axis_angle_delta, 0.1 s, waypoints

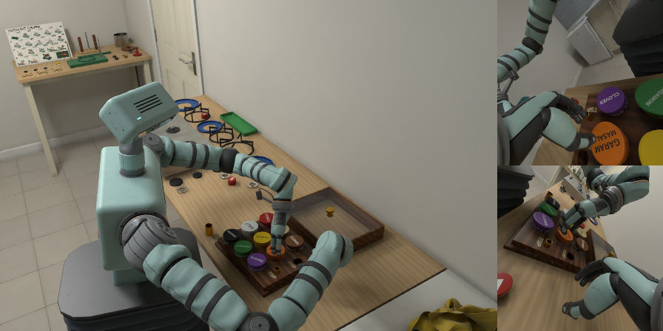R 489 -211 91, 1 -1 -100, 20 98 0, 39, tips 13 14 105, 20 66 105, 5 66 105. L 413 -69 89, 1 0 -100, 38 93 0, 27, tips 13 -20 105, 20 -59 105, 5 -59 105. Base. Camera 117 -1016 969, 19 84 -51, 97 -25 -4

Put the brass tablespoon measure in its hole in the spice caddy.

right position: -1.6 2.9 0.0; rotation: 0.41 0.44 0.80 1.0; gripper: 3.9; thumb: 0.0 0.0 0.0; index: 0.0 0.0 0.0; middle: 0.0 0.0 0.0
left position: 0.6 2.9 0.2; rotation: 0.19 0.10 -0.98 1.6; gripper: 2.7; thumb: 0.0 0.0 0.0; index: 0.0 0.0 0.0; middle: 0.0 0.0 0.0
base: 0.0 0.0 0.0
